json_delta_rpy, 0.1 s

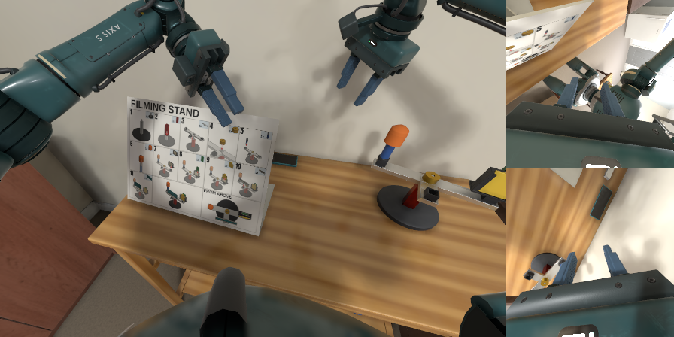R 528 -271 314, 31 5 -95, 88 36 30, 50. L 444 1 317, -58 -47 -67, -51 -43 74, 42. Base. Head -6 43. Camera 112 -8 488, 73 -7 -68, -10 -100 0

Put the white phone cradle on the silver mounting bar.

{"base": {"forward": 4.7, "left": 15.4, "turn_left": 1.3}}
